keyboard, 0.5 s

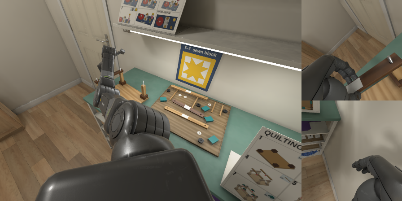R 355 416 -397, -26 97 -1, 97 26 2, 96, tips 15 -12 123, 21 106 124, 4 106 125, -13 107 122, -28 104 102. L -300 476 762, 0 100 0, 71 0 -71, 21, tips 15 -27 125, 24 -63 125, 7 -63 125, -10 -43 56, -22 -42 51. Base. Head 79 44. Camera 620, 0 69 72, 100 0 0

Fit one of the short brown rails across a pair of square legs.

L> a1 f4 s1 x14 thumb -1 18 5 index 1 -7 2 middle 0 -7 3
